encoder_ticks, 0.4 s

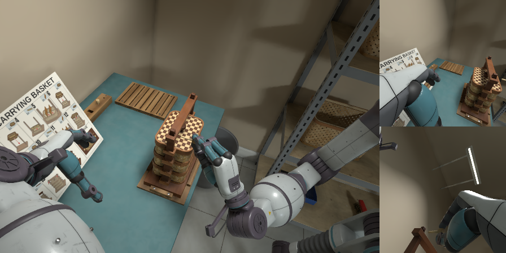R joints 18 12 -53 110 -118 -82 75, 527 -30 275, 80 -60 5, 0 8 100, 2, tips 22 41 153, 24 71 156, 9 56 79. L joints 75 39 -57 73 110 -75 -17, 742 133 256, -47 -35 -81, -61 80 0, 119, tips 21 26 145, 30 -142 146, 5 -143 148. Torso joints 542. Base. Camera 487 456 795, 10 -71 -69, -95 -28 15
2252,2185,1440,3302,710,1117,2902,2,22,41,153,24,71,156,9,56,79,2903,2488,1394,2884,3301,1198,1857,119,21,26,145,30,-142,146,5,-143,148,542,0,0,2048

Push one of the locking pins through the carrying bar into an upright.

2254,2184,1443,3301,714,1120,2902,0,23,45,152,25,67,154,9,55,83,2903,2488,1394,2885,3301,1198,1858,119,22,26,145,30,-142,146,6,-142,148,541,0,0,2048
